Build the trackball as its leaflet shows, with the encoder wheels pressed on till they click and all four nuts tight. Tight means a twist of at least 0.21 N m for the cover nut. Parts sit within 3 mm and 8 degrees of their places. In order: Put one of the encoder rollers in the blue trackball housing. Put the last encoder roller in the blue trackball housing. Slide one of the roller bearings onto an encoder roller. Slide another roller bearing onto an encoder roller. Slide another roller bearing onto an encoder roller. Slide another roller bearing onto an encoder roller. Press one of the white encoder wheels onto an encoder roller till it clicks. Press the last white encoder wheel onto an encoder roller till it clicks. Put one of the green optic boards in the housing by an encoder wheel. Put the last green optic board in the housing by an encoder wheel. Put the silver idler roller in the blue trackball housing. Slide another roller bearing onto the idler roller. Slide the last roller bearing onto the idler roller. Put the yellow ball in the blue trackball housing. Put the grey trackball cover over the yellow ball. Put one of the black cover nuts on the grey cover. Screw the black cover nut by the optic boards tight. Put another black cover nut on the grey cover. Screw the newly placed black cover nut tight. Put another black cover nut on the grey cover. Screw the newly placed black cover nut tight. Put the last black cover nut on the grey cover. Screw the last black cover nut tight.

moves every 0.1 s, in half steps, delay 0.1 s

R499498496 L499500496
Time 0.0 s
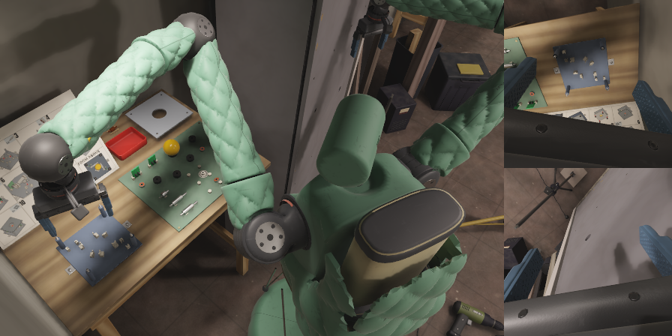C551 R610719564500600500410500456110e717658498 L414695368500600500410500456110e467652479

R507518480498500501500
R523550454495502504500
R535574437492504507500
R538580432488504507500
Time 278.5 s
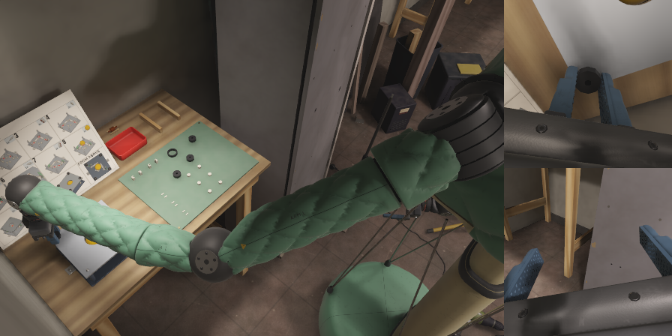C551 R635821474402514517511466593110e780731436 L369762396499600500503500400025e488700353

L502494500498614500500
L502494500498612500500
L502494500498612502500
L502494500498614502500
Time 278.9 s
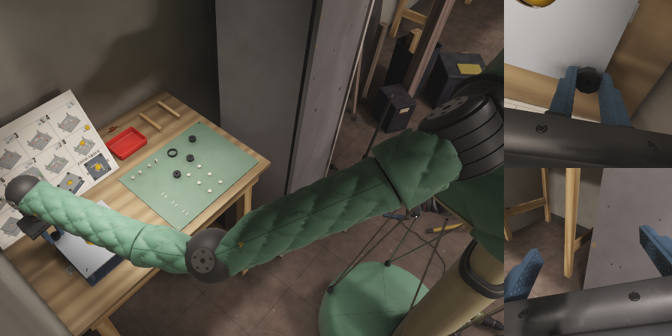C551 R635821474402514517511466593110e780731437 L369762396499600500436500423025e487697351

L504494500498614502500
L504494500498612502500
L502494500498614502500
L502494500498614502500
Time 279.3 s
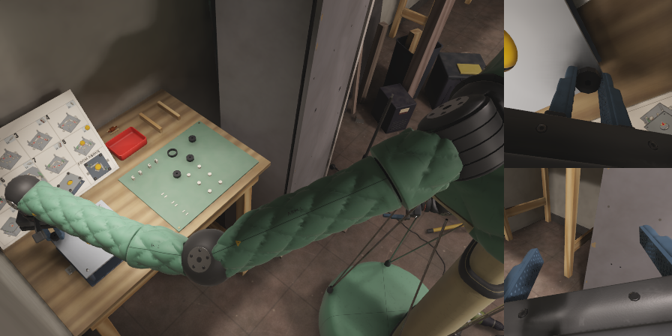C551 R635821474402514517511466593110e780731437 L369762396500600500400500506025e486693349

L502494500498614502500
L502494500498614502500
L502494500498588502500
L502494500498546500500
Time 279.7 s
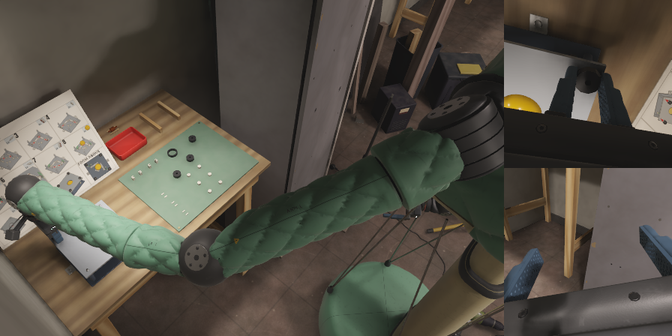C551 R635821474402514517511466593110e780731437 L369762396499600500433499574025e485691347

hold
hold
hold
L502494500500498502510
L502494500500498502508
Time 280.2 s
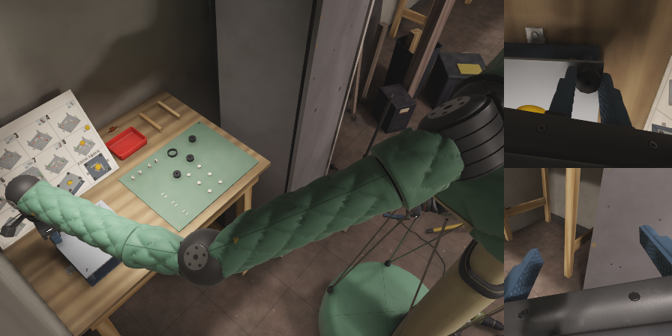C551 R635821474402514517511466593110e780731437 L369762396499600500438500578025e485691347

hold
hold
L504496498500474500500e496498508
L504496498500430500500
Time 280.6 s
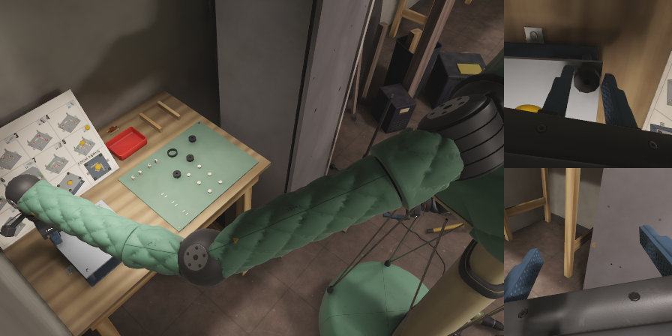C551 R635821474402514517511466593110e780731436 L369762396499600500435499576033e485690347

L504494498500400500500
L504496500500388500500
L504496502502388500500
L504496502502386502500
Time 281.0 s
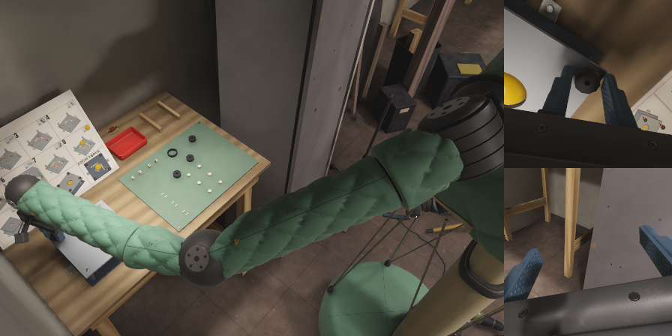C551 R635821474402514517511466593110e780731436 L369762396499600500403499525033e485692348

L504494500500388502500
L504496498500388500500
L504496500500388500500
L504496500502386500500
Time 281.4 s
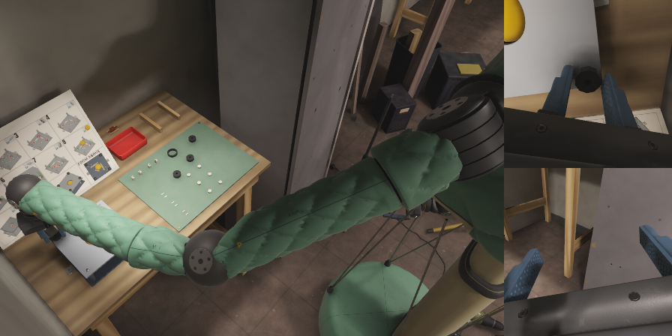C551 R635821474402514517511466593110e780731436 L369762396499600500423499437033e487697350

L502496500502386500500e501508520
L502496500500388500500
L502494502500386502500
L504494500500388502500
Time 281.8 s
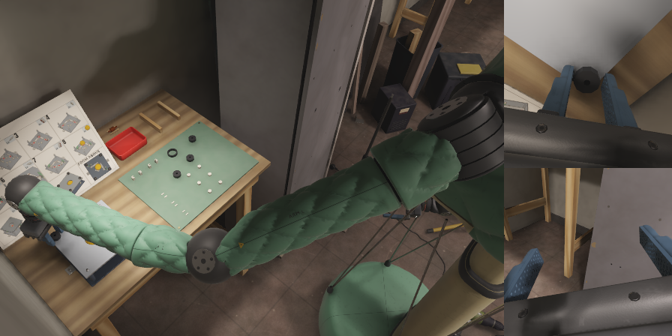C551 R635821474402514517511466593110e780731436 L369762396499600500496500400033e488700353

L504494498500388500500
L504496500502388500500
L504496502502386502500
L504496500500388502500
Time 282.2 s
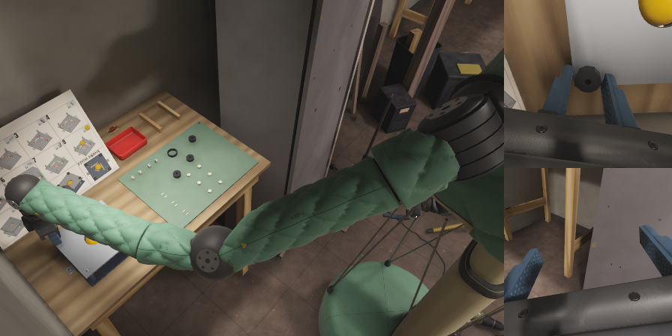C551 R635821474402514517511466593110e780731436 L369762396499600500571500430033e490704357

L504496500500388500500
L504496500500386500500
L504496502500388500500e502508530
L502496500500390502500
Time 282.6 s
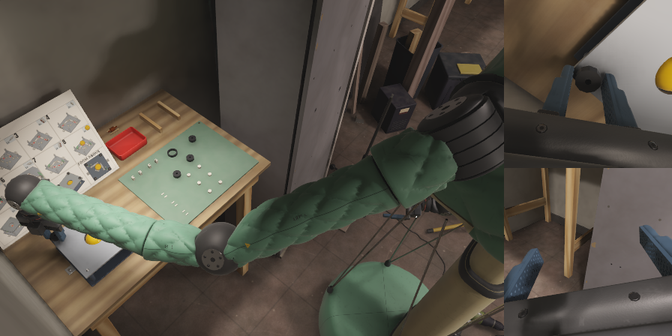C551 R635821474402514517511466593110e780731436 L369762396500600500600500505033e491707362

L502494500500412502500
L504496500500456500500
L504494500500488500500
hold
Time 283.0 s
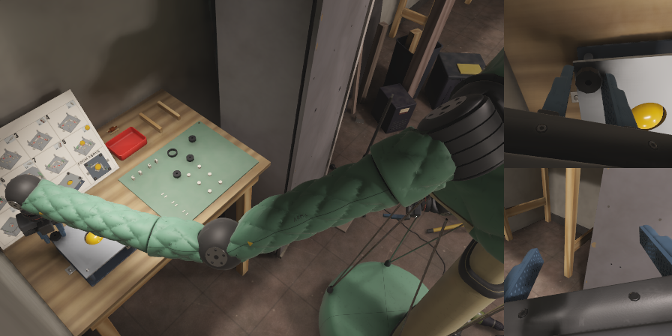C551 R635821474402514517511466593110e780731436 L369762396500600500585500553033e492709365

L504496500500500500467
hold
hold
hold
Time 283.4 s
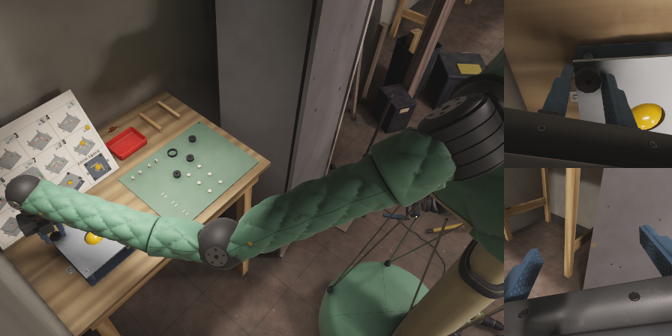C551 R635821474402514517511466593110e780731436 L369762396500600500585500553026e492709365

hold
hold
L502494500500526502500
L502494500500570502500
L502494500498602500500
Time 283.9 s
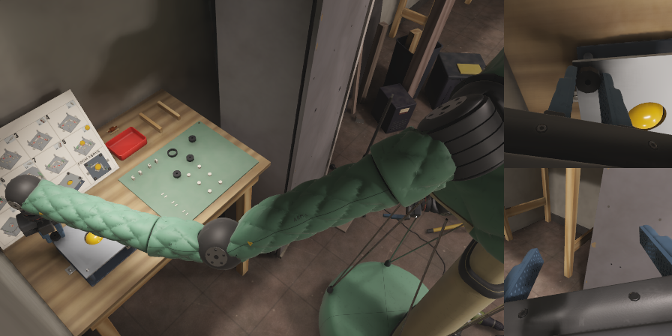C551 R635821474402514517511466593110e780731436 L369762396500600500591500541026e492708363

L502494500498612500500
L502494500500614500500e489476479
L502494500500610500500
L502494498498610500500
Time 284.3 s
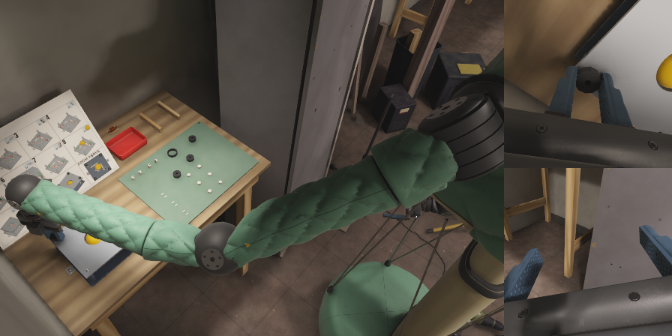C551 R635821474402514516511466593110e780731436 L369762396499600500595501470026e490705359

L504494500498612500500
L504494500498614500500
L504494500498614500500
L504494500498612500500
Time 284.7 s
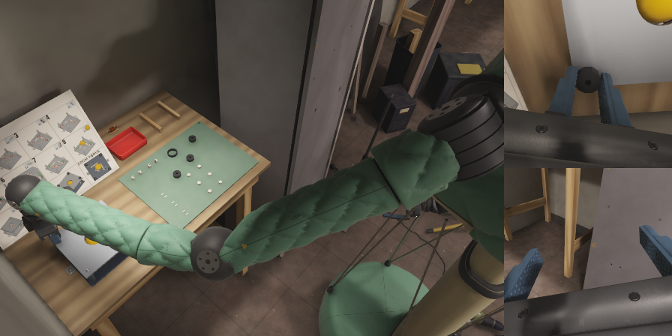C551 R635821474402514517511466593110e780731436 L369762396499600500543500410025e489702355

L504494500498612500500
L504494500498612500500
L504494500498612502500
L504494500498614502500e490478493
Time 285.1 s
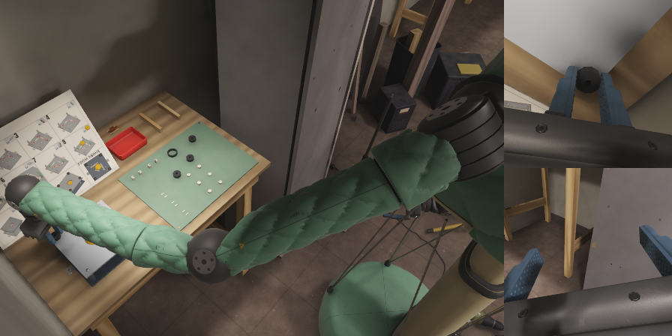C551 R635821474402514517511466593110e780731436 L369762396499600501453500412025e487698351

L504494500496614502500
L504494498496612502500
L504494500498614500500
L504494500498612500500
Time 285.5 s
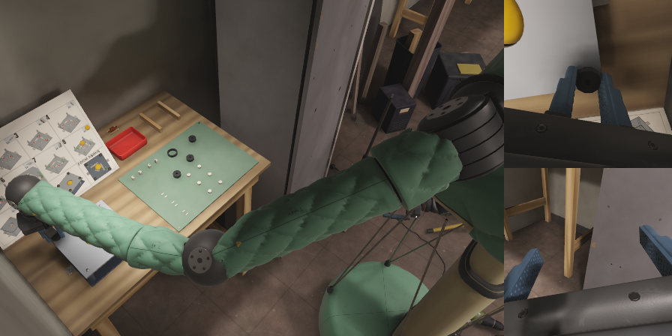C551 R635821474402514517511466593110e780731436 L369762396499600500403499477025e486694348

L502494500498612502500
L502494498498614500500
L502494498498614500500
L502494500498590500500
